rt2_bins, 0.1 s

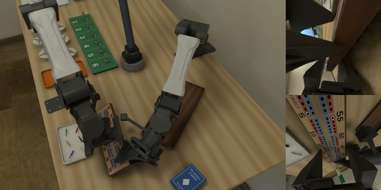R 319 -236 44, 35 27 -90, 12 94 33, 72. L 399 -238 26, 30 -85 -43, 8 47 -88, 36. Camera 710 -328 762, -55 30 -78, 47 88 1

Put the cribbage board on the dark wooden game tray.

0 128 128 128 128 128 128 13 128 128 128 128 128 128 169
